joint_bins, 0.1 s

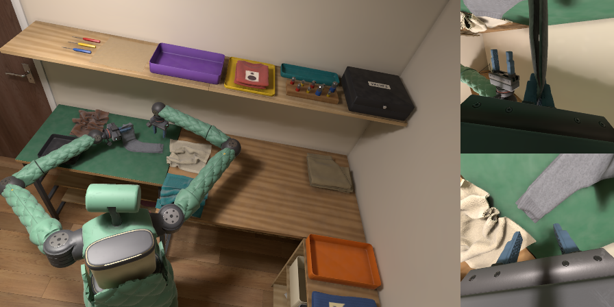R joints 109 59 -98 106 101 -96 -85, 742 -354 117, 0 0 -100, 75 66 0, 60. L joints 80 30 -78 100 112 -14 140, 821 -171 137, 24 -97 -8, 96 22 17, 4. Torso joints 406. Base. Camera -683 -39 1547, 58 -36 -73, -38 -91 15

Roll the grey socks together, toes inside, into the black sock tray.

128 128 128 128 128 128 128 140 131 129 123 129 119 133 125 7 128 128 128 128
